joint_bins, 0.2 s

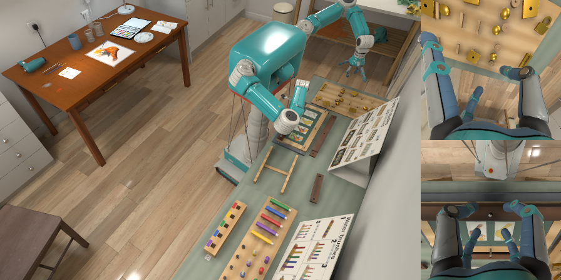R joints 73 23 -81 123 71 -90 59, 256 -34 59, 1 0 -100, 58 81 0, 60, tips 0 -37 123, 37 0 123, 0 37 123, -36 0 123. L joints 72 94 -76 124 -84 77 -62, 359 391 160, 0 0 -100, -29 -96 0, 45, tips 0 29 123, 96 0 109, 0 -29 123, -96 0 108. Torso joints 463. Base. Camera 739 -1179 1246, -46 44 -77, 73 69 -4

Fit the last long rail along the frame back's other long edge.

134 132 137 114 139 128 111 121 128 128 128 128 128 129 128 127 128 128 128 128 128 128 128 128 128 128 128 92 128 128 128 128 128 128 128 128 128 128 128 128 128 128 128 128
